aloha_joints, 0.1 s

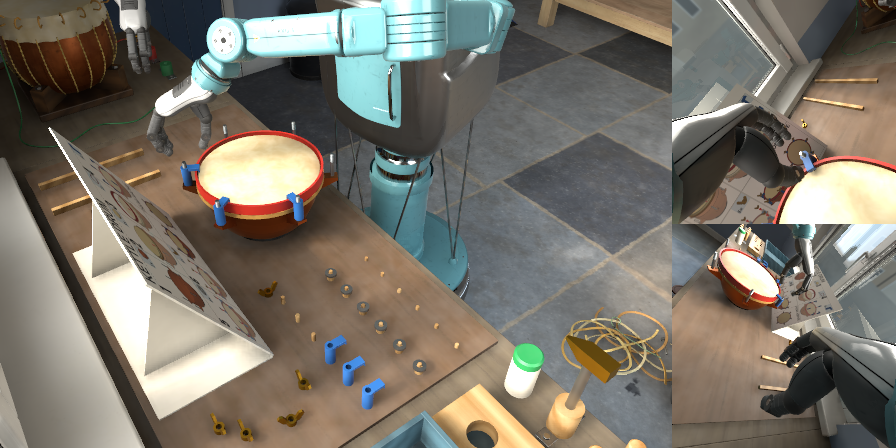R joints 69 72 -35 107 100 -79 -21, 499 -330 212, 0 0 -100, 62 79 0, 60, tips 15 9 124, 21 84 125, 4 84 125. L joints 124 16 -110 85 87 -46 41, 616 -13 199, 1 -3 -100, -83 56 -3, 44, tips 15 -17 124, 24 -76 125, 6 -77 126. Torso joints 188. Base. Camera 1046 800 790, -52 -53 -67, -71 71 -1
[2.173, 0.280, -1.916, 1.482, 1.525, -0.806, 0.722, 0.46, 0.015, -0.017, 0.124, 0.024, -0.076, 0.125, 0.006, -0.077, 0.126, 1.207, 1.252, -0.603, 1.871, 1.737, -1.387, -0.358, 0.62, 0.015, 0.009, 0.124, 0.021, 0.084, 0.125, 0.004, 0.084, 0.125, 0.188, 0.000, 0.000, 0.000]

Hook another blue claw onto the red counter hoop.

[2.232, 0.367, -1.875, 1.503, 1.595, -0.891, 0.663, 0.46, 0.015, -0.017, 0.124, 0.024, -0.076, 0.125, 0.006, -0.077, 0.126, 1.207, 1.249, -0.604, 1.870, 1.734, -1.387, -0.358, 0.62, 0.015, 0.009, 0.124, 0.021, 0.083, 0.125, 0.004, 0.085, 0.125, 0.188, 0.000, 0.000, 0.000]
